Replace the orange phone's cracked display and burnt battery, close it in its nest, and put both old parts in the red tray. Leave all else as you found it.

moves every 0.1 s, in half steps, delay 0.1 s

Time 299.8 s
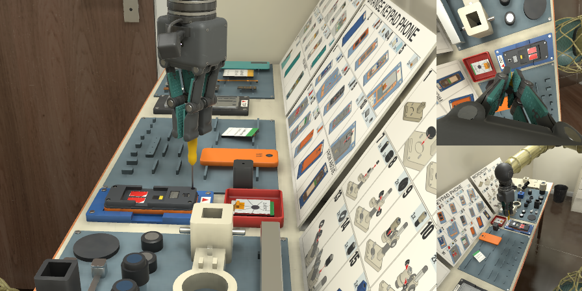C523 R493570436500600500423500564006e442494328

R501506502497598499500e499504498
R500500500500496500500e501502502
R500500500
hold
hold
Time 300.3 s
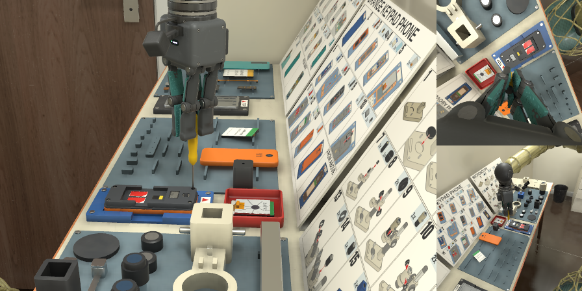C523 R493570436500600500439500579006e442494328

hold
R501502502500542500500
R501504502500584500500e501502502
R501506502500600500500
R500500500500466500500e500496500
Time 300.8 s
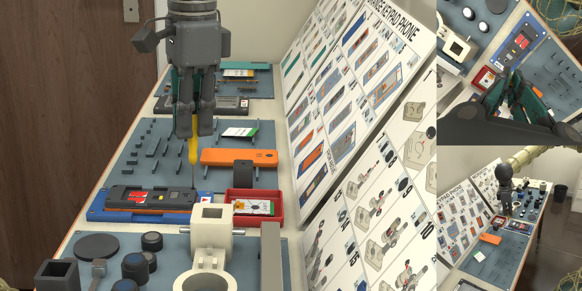C523 R493570436500600500475500597006e442493328

hold
hold
R498500501500490500500
hold
hold
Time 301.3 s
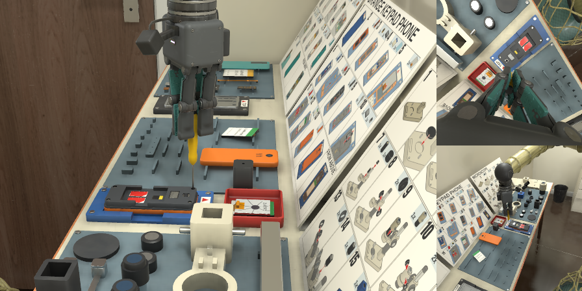C523 R493570436500600500452500588006e442493328

hold
R500502500500542500500e501504502
R500504500500584500500
R500504500498600501500e500502500
R500504500497600499500
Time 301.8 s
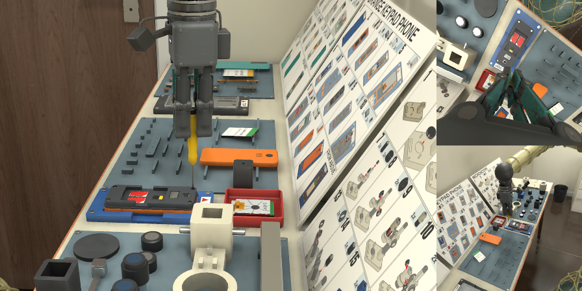C523 R493570436500600501491499600006e442493328

R500504500497588499500e499504498
R500504500498562501500
R500504500498542501500
R500504500500534500500
R498504501500532500500e501508502
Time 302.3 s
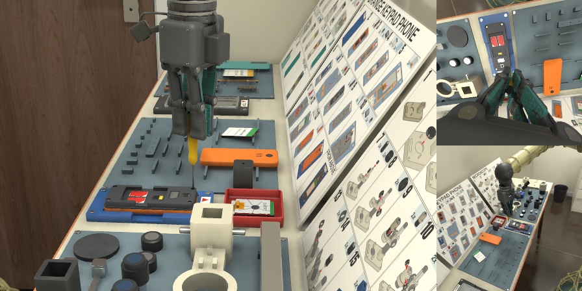C523 R493570436500600500552500585006e442493328

R500504500498534501500
R500504500498534501500
R500504500500548500500e501506502
R498506501497576499500
R500506500498594501500e499500498
